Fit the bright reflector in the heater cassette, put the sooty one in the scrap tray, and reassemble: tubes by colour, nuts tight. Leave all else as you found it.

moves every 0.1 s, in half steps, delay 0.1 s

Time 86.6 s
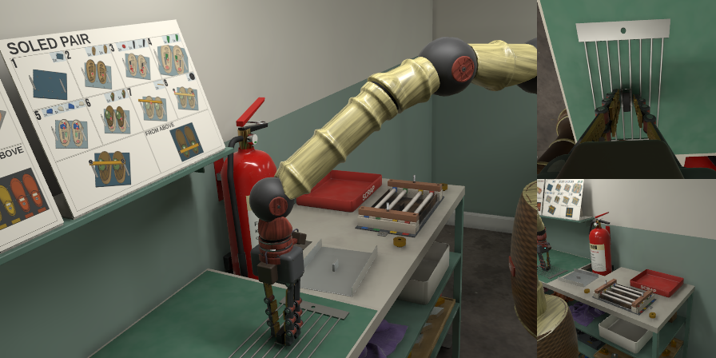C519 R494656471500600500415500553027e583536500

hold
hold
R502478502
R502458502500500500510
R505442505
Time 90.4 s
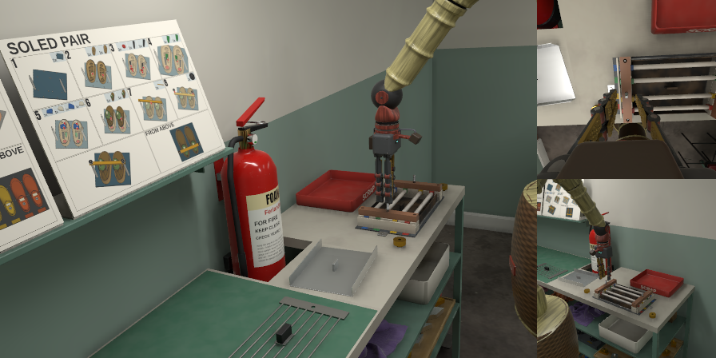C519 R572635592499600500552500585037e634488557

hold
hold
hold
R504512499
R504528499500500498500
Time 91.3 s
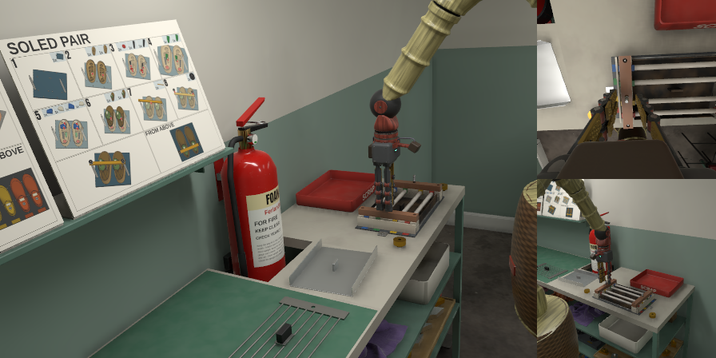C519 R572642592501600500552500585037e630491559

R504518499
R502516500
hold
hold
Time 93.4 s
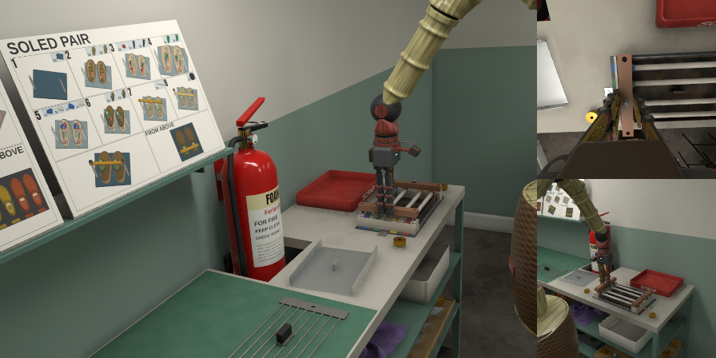C519 R572643592500600500552500585023e629492560

R502446500
R498450500
R485454508
R467462521
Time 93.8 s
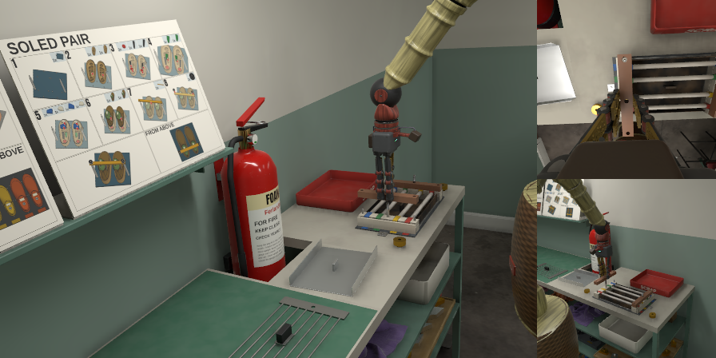C519 R572633592500600500552500585023e634487557

R439484539
R413504555
R400522563
R398526565
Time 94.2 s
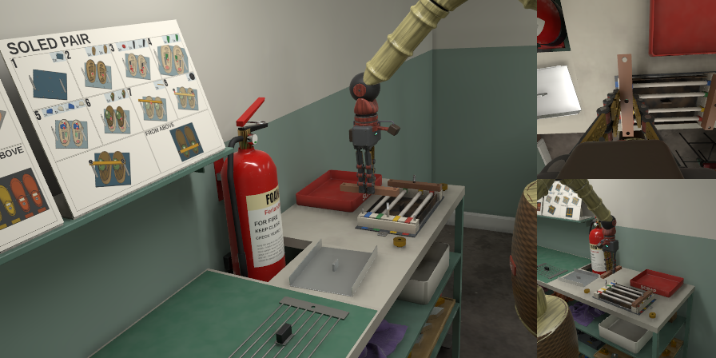C519 R558631601501600499552500585023e627491561

R402530563
R406536560
R413552555
R422568548502500502500
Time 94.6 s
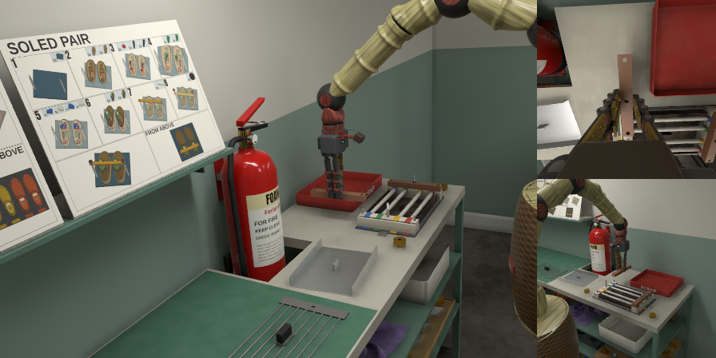C519 R535641615502600499552500585023e608510573

R446572532
R474566516
R493546505
R502528500
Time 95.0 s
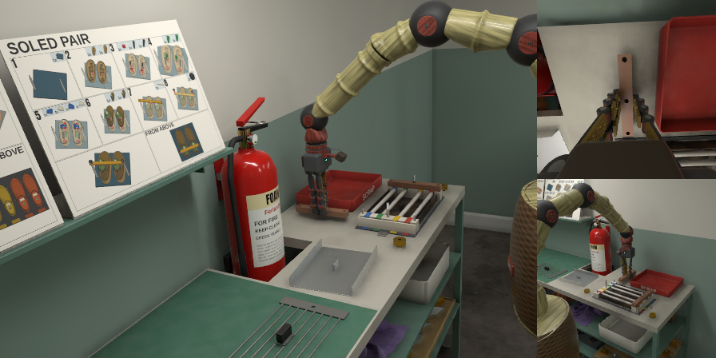C519 R527654620502600499552500585023e601521577

R502510500
hold
hold
R502500498500500500514
hold
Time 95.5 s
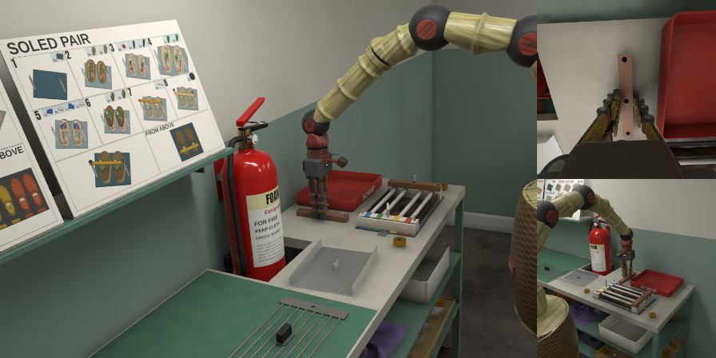C519 R527657620501600500552500585023e600524578

R502500498
hold
hold
hold
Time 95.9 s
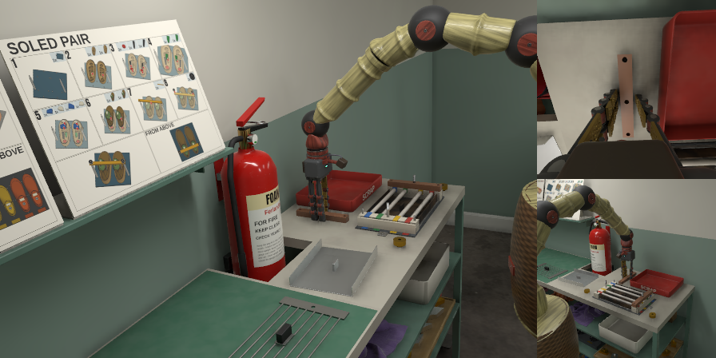C519 R527657620501600500552500585038e599524578

hold
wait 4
R501496496
hold
hold
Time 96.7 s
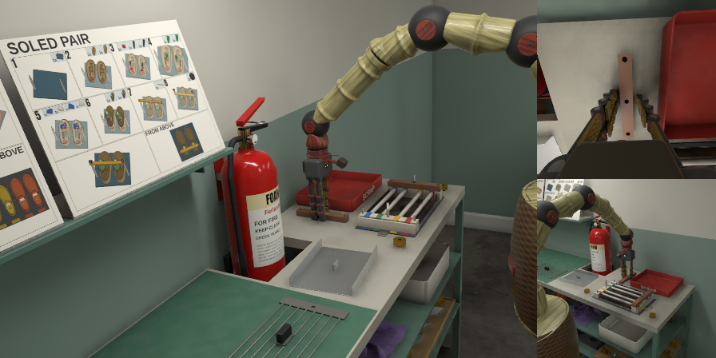C519 R527657620501600500552500585038e599524578

hold
R502478500
R504458499
R515440504
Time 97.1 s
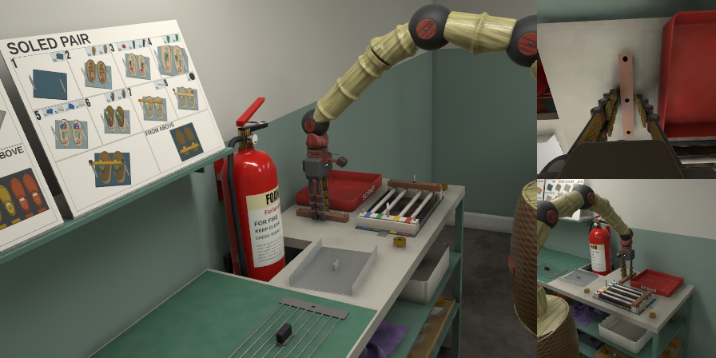C519 R527655620501600500552500585038e600523578

R535442507
R567448518
R597458528
R616466536
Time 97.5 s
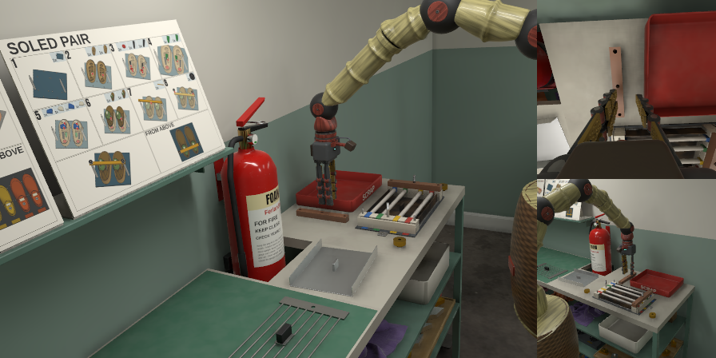C519 R536645623501600500552500585038e607514577

R619470537
R621472537
R619474537
R621474537
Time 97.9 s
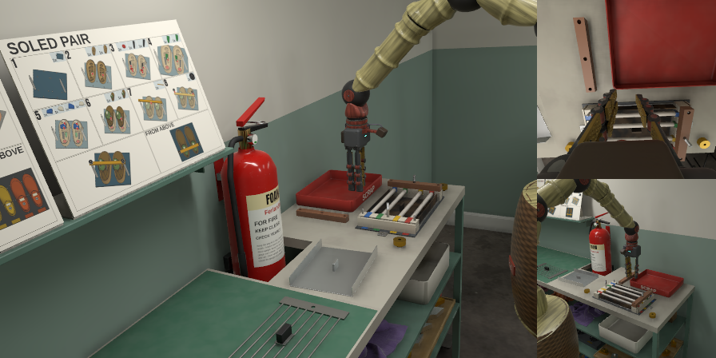C519 R561639631500600500552500585038e621503579

R621474537
R621472537
R620474535
R614480536502500498500
